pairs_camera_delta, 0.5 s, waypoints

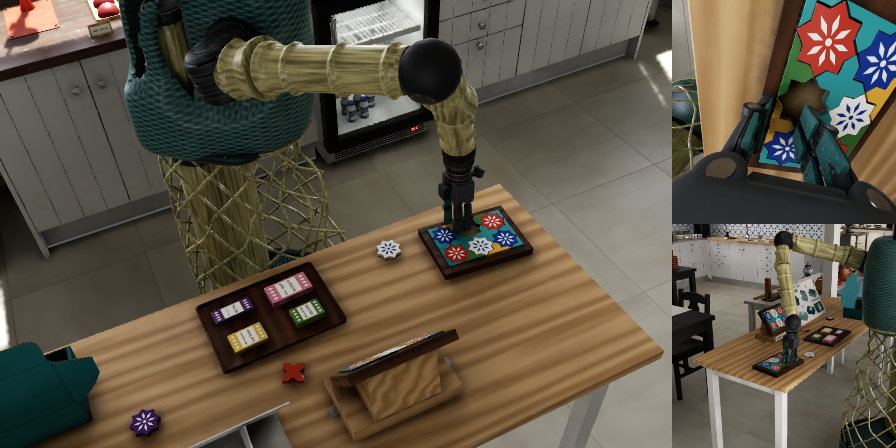R 323 -7 1853, 9 77 63, 32 57 -76, 38. Base. Camera 2134, -6 -71 -70

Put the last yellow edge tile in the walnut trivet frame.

position x=-16 y=-11 z=-17 rotation rx=+0.6 ry=+0.9 rz=+1.4 grip=+40 | base forward=+0 left=+0 turn_left=+0.0
